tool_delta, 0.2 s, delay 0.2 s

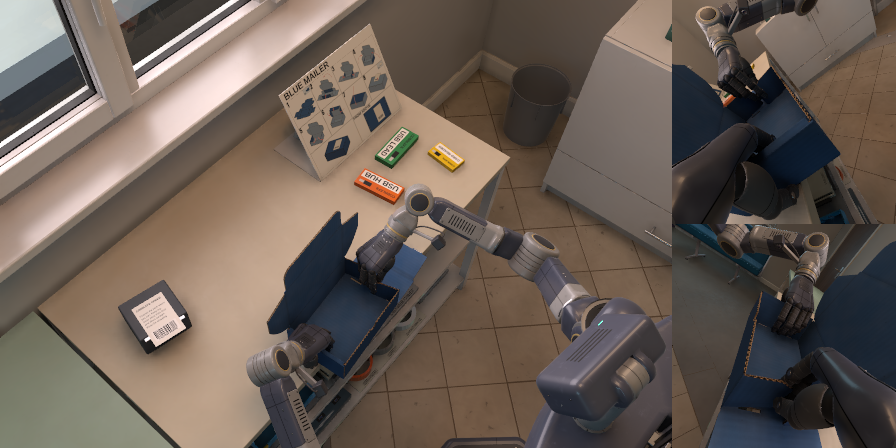R 99 1420 791, -10 97 -20, -76 -21 -61, 0, tips 16 45 123, 25 55 127, 5 45 122, -10 43 56, -22 42 51. L -30 1441 617, 7 99 10, -59 12 -80, 23, tips 15 -30 124, 21 -68 126, 4 -68 126, -13 -67 122, -28 -68 109. Base. Camera 1458, 0 83 56, 100 -1 0

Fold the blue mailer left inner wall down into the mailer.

R500498506501502500500t499510495i496485494m500499500r500500500l500500500 L500500498505500499497t500497499i500504499m500502500r501505500l500505500 B500500500
